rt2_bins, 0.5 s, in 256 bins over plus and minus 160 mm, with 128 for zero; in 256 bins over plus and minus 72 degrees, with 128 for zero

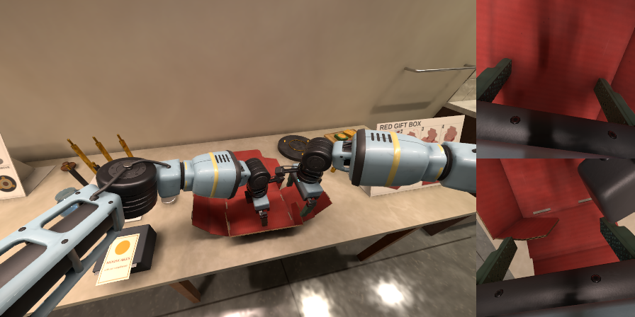R 494 -205 92, 5 1 -100, 99 15 5, 110. L 496 -85 16, 2 -16 -99, -99 -15 0, 109. Base. Head 0 42. Camera 168 2 569, 75 0 -67, 0 -100 0

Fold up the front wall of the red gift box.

0 153 132 123 128 128 128 1 128 128 128 128 128 128 1 128 128 128 128 128
